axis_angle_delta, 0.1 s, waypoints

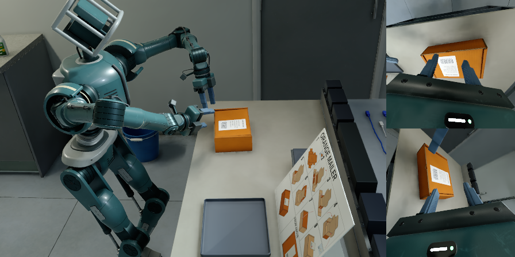R 465 36 181, 42 84 -34, 48 12 87, 59. L 427 194 152, 19 -17 -97, 20 97 -13, 57. Base. Camera 887 -1274 1001, -29 79 -53, 95 29 -9

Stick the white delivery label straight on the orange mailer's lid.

right position: 0.1 -0.1 0.0; rotation: 0.45 0.77 0.45 0.2
left position: -0.9 0.4 0.4; rotation: -0.23 0.36 -0.91 0.1; gripper: 6.0
base: 0.0 0.0 0.0
